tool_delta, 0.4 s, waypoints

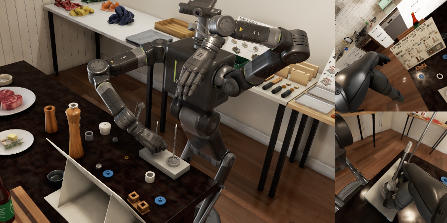R 16 1001 1325, 19 90 38, 90 0 -45, 20, tips 17 23 106, 17 70 108, 7 44 68, -10 41 60, -21 40 55. L 113 566 1082, 0 100 0, 68 0 73, 96, tips 15 12 123, 21 -106 124, 4 -106 125, -13 -107 122, -28 -104 102. Base. Camera 1056, 3 52 85, 100 -7 0

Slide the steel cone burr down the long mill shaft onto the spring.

R501500493500500500501t500499500i500500499m500500505r500500503l501499503 L500500500500500500500
